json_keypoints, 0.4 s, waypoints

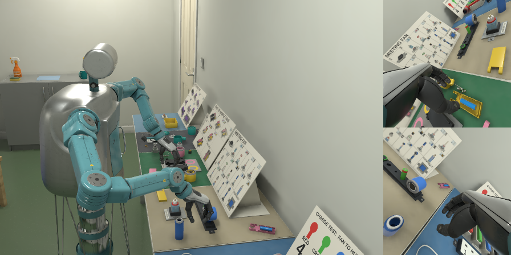R 483 -301 133, 0 0 -100, 96 26 0, 28, tips 16 25 124, 24 68 125, 6 68 125. L 342 263 97, 0 0 -100, -94 35 0, 51, tips 15 -14 124, 23 -80 125, 6 -80 125. Base. Camera 440 -1494 920, 1 94 -34, 100 0 2
{"right": {"points": [482.4, -300.5, 252.8, 459.4, -307.0, 132.7, 505.7, -294.4, 132.8], "thumb": [15.5, 25.4, 124.0], "index": [24.0, 68.5, 125.3], "middle": [6.3, 68.2, 125.0]}, "left": {"points": [342.5, 263.4, 217.2, 309.0, 275.3, 97.3, 375.2, 250.7, 97.2], "thumb": [15.0, -14.2, 124.3], "index": [23.4, -79.8, 125.3], "middle": [6.3, -79.8, 125.3]}, "base": [0.0, 0.0, 0.000]}

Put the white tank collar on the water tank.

{"right": {"points": [482.4, -300.4, 252.7, 459.2, -307.1, 132.7, 505.8, -294.4, 132.7], "thumb": [15.5, 24.8, 124.0], "index": [24.0, 68.8, 125.2], "middle": [6.3, 68.1, 125.0]}, "left": {"points": [299.9, 426.2, 214.7, 266.2, 438.2, 94.8, 332.6, 413.8, 94.6], "thumb": [14.8, -14.1, 124.3], "index": [23.4, -79.7, 125.3], "middle": [6.3, -79.5, 125.2]}}
